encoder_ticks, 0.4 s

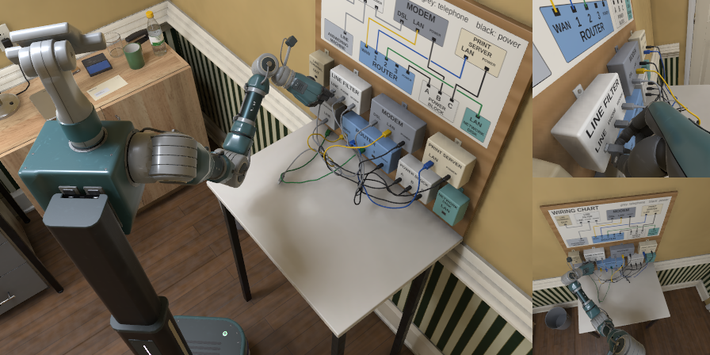R joints 34 8 17 86 -59 -95 119, 554 -505 258, 49 -58 -65, -77 -64 0, 0, tips 13 39 123, 16 59 126, 6 45 63, -10 42 56, -22 42 51. Torso joints 865. Base. Camera -626 -486 1248, 64 11 -76, 8 -99 -8
2440,2144,2236,3028,1377,972,3400,0,13,39,123,16,59,126,6,45,63,-10,42,56,-22,42,51,865,0,0,2048

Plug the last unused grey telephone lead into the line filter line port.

2450,2147,2236,3008,1380,984,3407,0,21,69,109,23,26,108,6,45,63,-10,43,56,-21,41,51,865,0,0,2048
